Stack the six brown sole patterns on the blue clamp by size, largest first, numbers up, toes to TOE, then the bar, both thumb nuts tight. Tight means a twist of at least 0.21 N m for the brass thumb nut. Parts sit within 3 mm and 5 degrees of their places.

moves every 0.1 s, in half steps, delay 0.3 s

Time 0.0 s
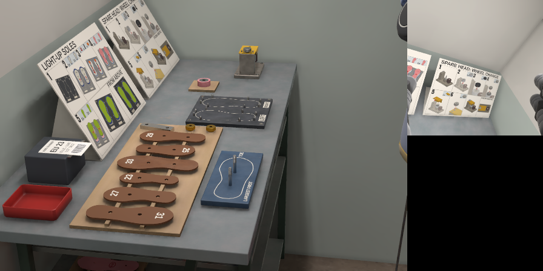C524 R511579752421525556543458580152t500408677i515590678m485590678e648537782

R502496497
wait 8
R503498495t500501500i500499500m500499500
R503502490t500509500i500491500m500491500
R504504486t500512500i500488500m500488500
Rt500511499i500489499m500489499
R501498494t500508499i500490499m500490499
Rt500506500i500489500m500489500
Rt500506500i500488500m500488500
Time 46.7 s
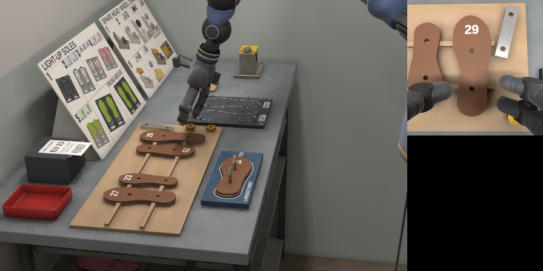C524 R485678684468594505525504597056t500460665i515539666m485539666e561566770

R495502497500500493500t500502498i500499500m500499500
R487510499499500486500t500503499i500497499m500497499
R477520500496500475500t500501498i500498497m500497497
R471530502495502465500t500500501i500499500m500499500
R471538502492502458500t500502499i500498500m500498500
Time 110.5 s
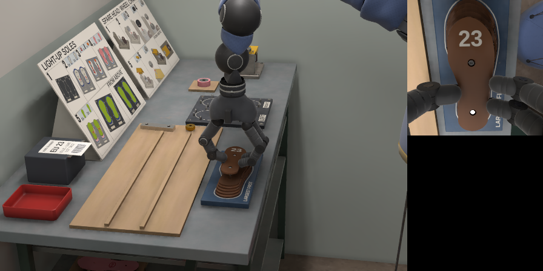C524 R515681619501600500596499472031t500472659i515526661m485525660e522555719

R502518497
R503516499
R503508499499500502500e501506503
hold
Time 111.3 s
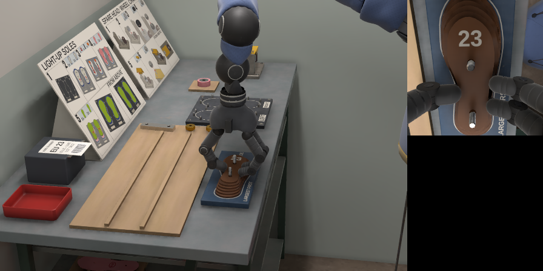C524 R515687619501600500596499472031t500472659i515526660m485525660e521558718

Rt500501499i500498499m500499499
Rt500499500i500499500m500499500
Rt500498500i500502500m500502500
Rt500497500i500503500m500503500
Rt500496500i500505500m500505500
Rt500493501i500508501m500509501
Rt500493503i500509504m500509504
Rt500496502m500507504
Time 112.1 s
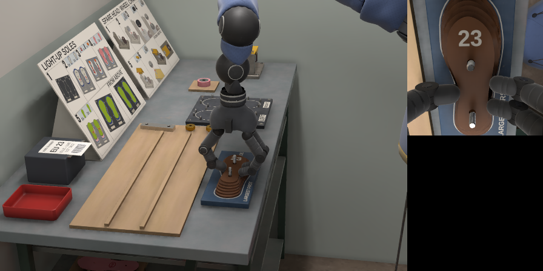C524 R515687619501600500596499472035t500469659i515528660m485527660e521558718

Ri500503502
hold
hold
R503496499
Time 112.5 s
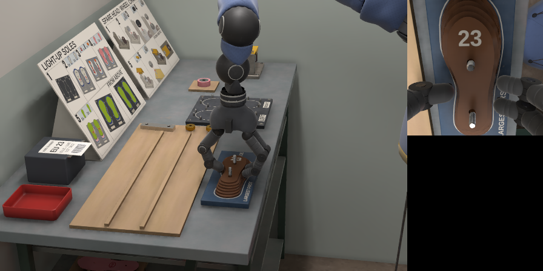C524 R515687619501600500596499472051t500462661i515537664m485536664e521558718

R503490499
R501480498
R501464498
R504444498
R495434513e528466523
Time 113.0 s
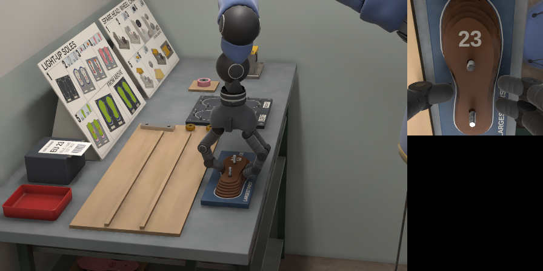C524 R514686619500600500596499472051t500463661i515537664m485537664e521558719

R478436538e538472545
R460452565e543490565
R450472582e543508574
R452488583e537514568
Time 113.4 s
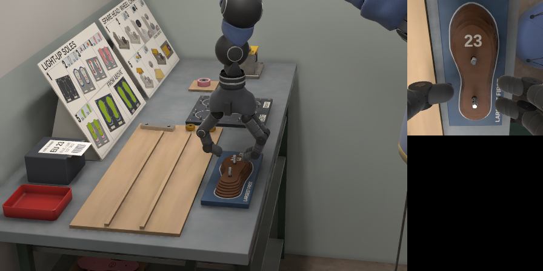C524 R513675621500600500596500472051t500463661i515537664m485537664e525553721

R456492572
R468492551
R481494533
R492496518
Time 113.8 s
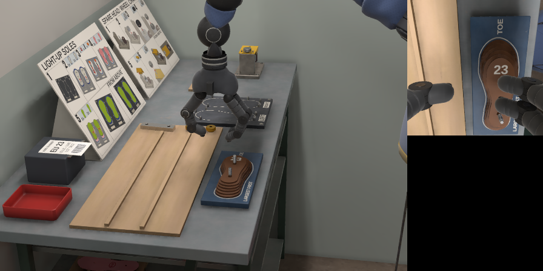C524 R503670638501600499596499472051t500463661i515537664m485537664e534552735

hold
R500498500
hold
hold
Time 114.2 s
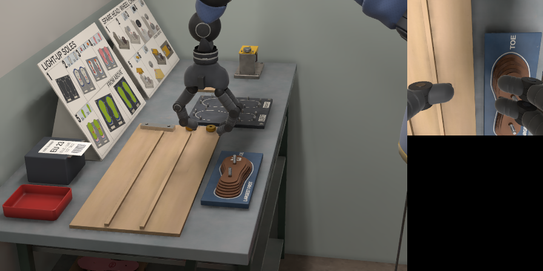C524 R499670644501600499596499472051t500463661i515537664m485537664e537554741

Rt500498502i500503502m500503502
Rt500488510i500514510m500514510
Rt500467517i500533515m500533515
Rt500454513i500544511m500544511
Rt500461504i500537503m500537503
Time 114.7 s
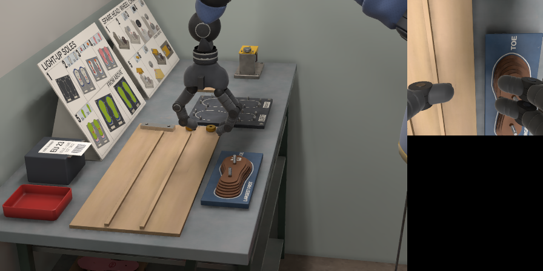C524 R499670644501600500596499472055t500461663i515539666m485539666e537554741

Rt500479499
Rt500492498
Rt500497499
hold
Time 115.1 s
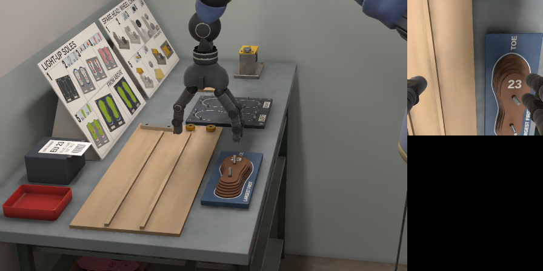C524 R499670644501600500596499472145t500416678i515583679m485583679e537554741

R500498500t500508499i500491500m500491500
R498498508502496501500t500512500i500487500m500487500
R492498518501490503500t500512500i500488500m500488500
R486500529502482504500t500509500i500489500m500489500
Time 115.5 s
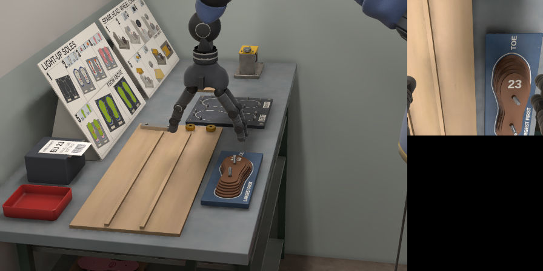C524 R499670644501600500596499472152t500408677i515590678m485590678e537554741

R481502540501474505500t500507500i500488500m500488500e520506525
R477504547503466506500t500506500i500488500m500488500
R474502552504460509500t500506500i500488500m500488500
R473502554506458510500t500507500i500488500m500488500
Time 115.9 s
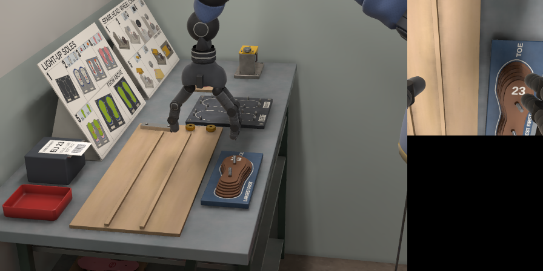C524 R496670649499600501598501481127t500423677i515573678m485573678e540554745

R473504554507456511500t500508500i500488500m500488500
R473504554507454511500t500509500i500488500m500488500e528510532
R474504552510452510500t500509500i500488500m500488500
R475500550510452510500t500509500i500488500m500488500
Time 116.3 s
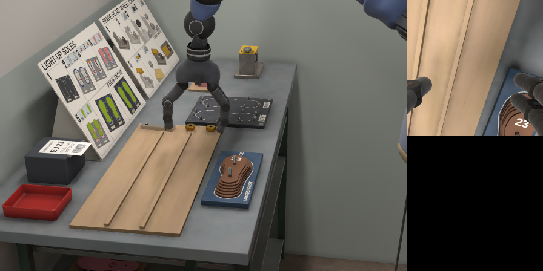C524 R491671659493600501600506506107t500430677i515560678m485560678e544556750

R475502550510452510500t500510500i500488500m500488500
R474502552511454509500t500510500i500488500m500488500
R474504552513454510500t500510500i500488500m500488500e525516528
R473504551515454511500t500511500i500490500m500490500e527514529
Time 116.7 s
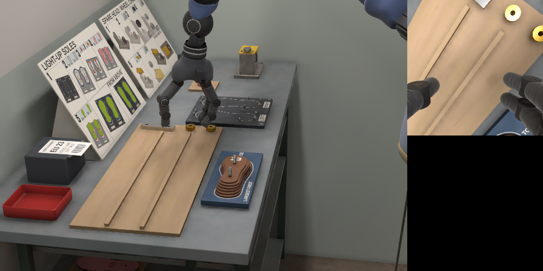C524 R485673670486599504591512540081t500441677i515545678m485545678e550558757

R474502552515454511500t500512500i500495500m500495500e529518530
R476502553516456509500t500512500i500497500m500497500
R473502554514456508500t500513500i500498500m500498500
R472504556514460508500t500502499i500497499m500497499
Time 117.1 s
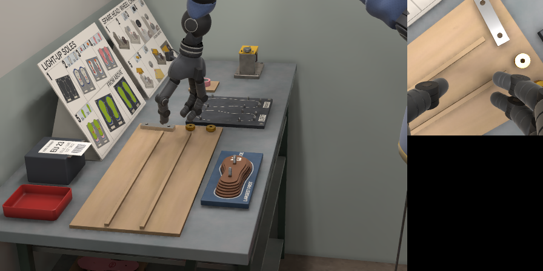C524 R479674682478597505571512569054t500454677i515531678m485531678e555561763

R473504551514466508500t500504498i500495499m500495499
R478502542513472505500t500502500i500499500m500499500e519538527
R484500532510480503500t500506500i500498500m500498500e515540525
R490500522505486503500t500508499i500497499m500497499
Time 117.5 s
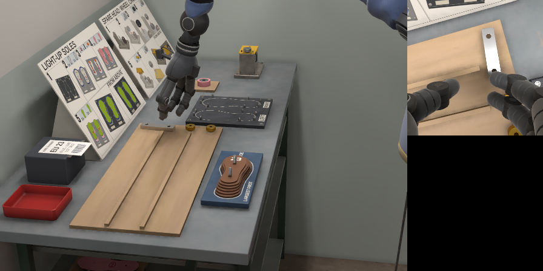C524 R473676694471595507546508589037t500467677i515528678m485528678e562566770

R495498513t500501500i500501500m500501500
R500496504502498501500i500503501m500503501
hold
hold
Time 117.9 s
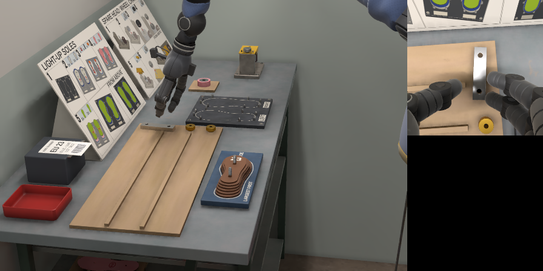C524 R468677702467594508530503596028t500474676i515524677m485524677e565572775

Ri500501500m500501500
R501498498501500498500
R497502501499500495500
R489508503496500486500
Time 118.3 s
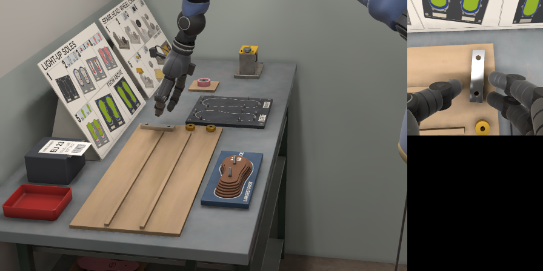C524 R468676702467594508529502596033t500471676i515527678m485527678e565572775

R483514506494500478500
R480518507494500471500
R479520509492500465500
R482522508492500463500
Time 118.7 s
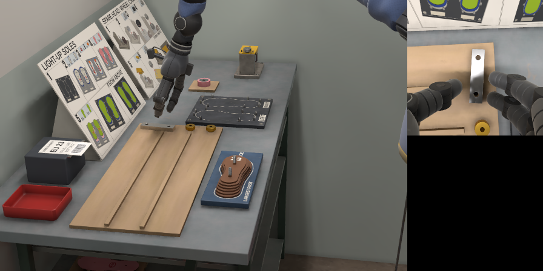C524 R466678703473596506529502596034t500471676i515528678m485528678e561571772

R488528505492500463500
R496530500494500471500e445502452
R499526497497500485500
R504516498
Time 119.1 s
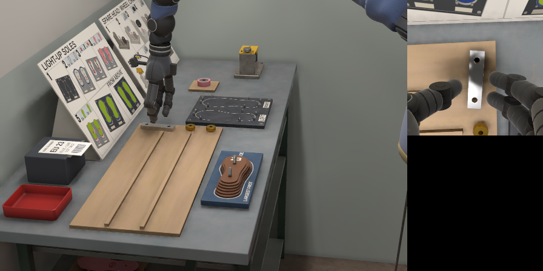C524 R463683704494600501529500596034t500471676i515528678m485528678e553570765

R505512499
R504508500
R503504499
R501504498
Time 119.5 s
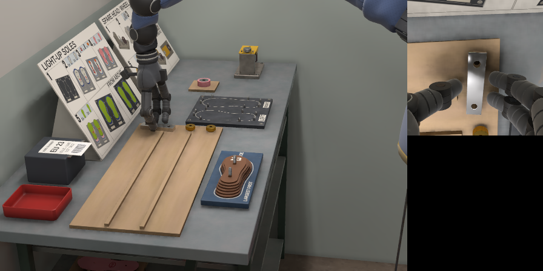C524 R463689705508600498530499596034t500471676i515528678m485528678e546570759

hold
hold
Rt500503501i500497501m500496500
Rt500504501i500496501m500495500
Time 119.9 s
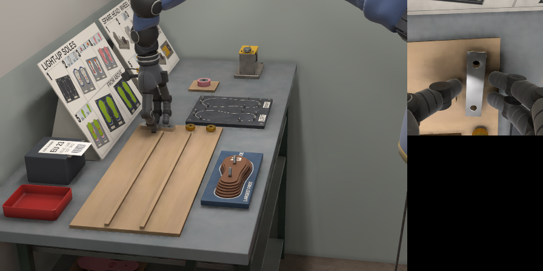C524 R463690705508600499530499596034t500471676i515527677m485528678e546571759

Rt500505500m500495500
Rt500506500i500495500m500495500
Rt500506500i500494500m500495500
R502504497t500506500m500495500
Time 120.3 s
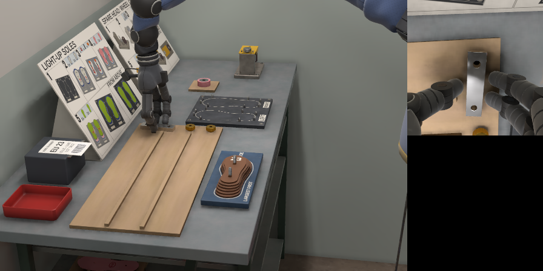C524 R463690705508600499530499596030t500473677i515527678m485524678e546571759

Rt500501500i500494500m500499500
Ri500494499
Ri500494500
hold
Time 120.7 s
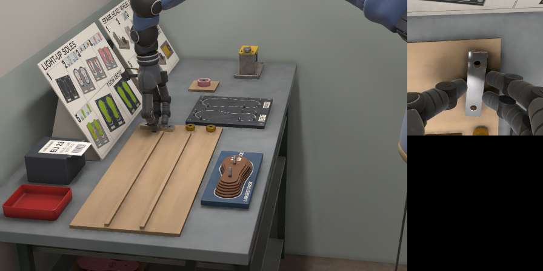C524 R463689705508600499529499596021t500478677i515523678m485521679e546571759

Rt500505498i500498499m500496498
Rt500510496i500495498m500493497
Rt500515495i500491497m500490497
Rt500514495i500490497m500490497
R504502498
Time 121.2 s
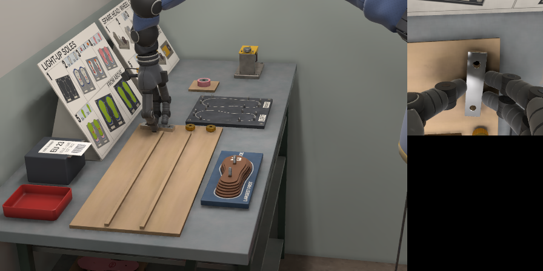C524 R463690705508600499530499596020t500478677i515521678m485520678e546571759

R504494498
R504482498m500489497
R503464499
R504446498499504502500
R507430492500512500500
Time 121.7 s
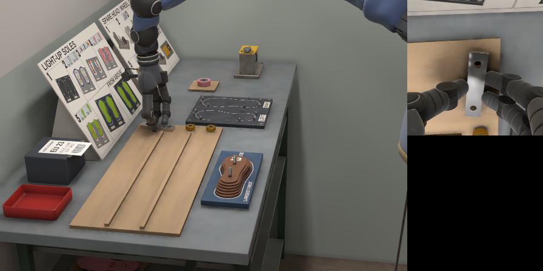C524 R463690705508600499530499596018t500480676i515521678m485520678e546571759

R512420484502520501500e509470496
R527428458504530500500
R544444428504540500500e504462486
R558468404504548500500e498464480
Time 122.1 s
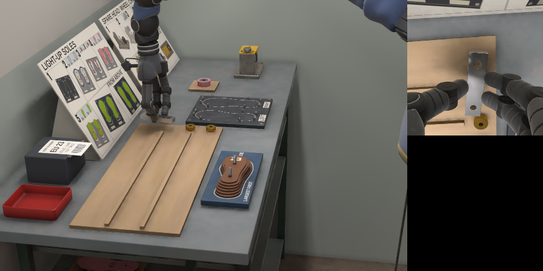C524 R463680704507600498533500594018t500480676i515521678m485520678e548568760

R564484394503552502500e492476482
R569496390503556502500e483494481
R571500391502558501500e478500478
R571502391502560501500e474500473
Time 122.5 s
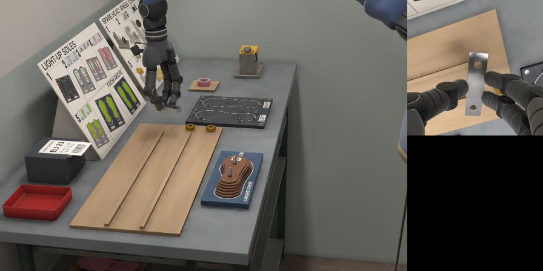C524 R472669689505600499561497579018t500480676i515521678m485520678e549559757

R569498390502560501500e470496469
R568498387501558503500e466494459
R570498388499558502500e463494453
R570500388499556502500e459492446
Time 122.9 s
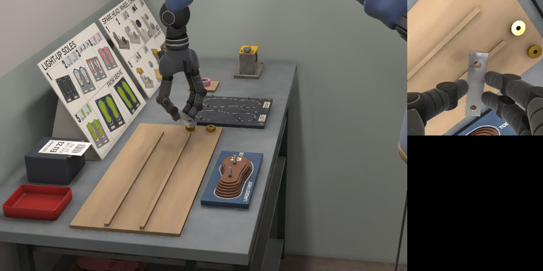C524 R484669669503600500585497552018t500480676i515521678m485520678e546557753

R568498387499554502500e461472431
R568500391500548500500e466458420
R565500397500542500500e466466423
R556506412497530501500e467488437
